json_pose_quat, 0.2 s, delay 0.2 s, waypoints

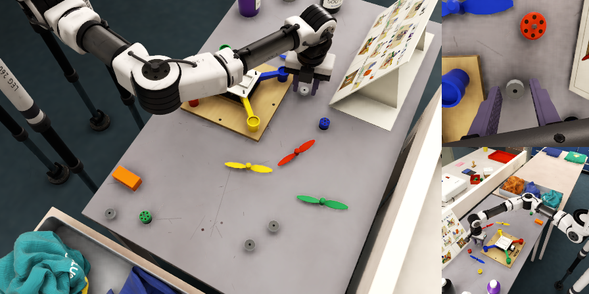R 790 208 27, 0 0 -100, 98 19 0, 36. Base. Camera 965 -440 896, -29 40 -87, 87 48 -7
{"arm": {"position": [0.790, 0.208, 0.027], "rotation": [0.001, -0.636, -0.771, 0.000], "gripper": 0.036}, "base": [0.000, 0.000, 0.000]}

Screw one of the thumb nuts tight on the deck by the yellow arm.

{"arm": {"position": [0.790, 0.208, 0.025], "rotation": [0.001, -0.633, -0.774, 0.000], "gripper": 0.000}}
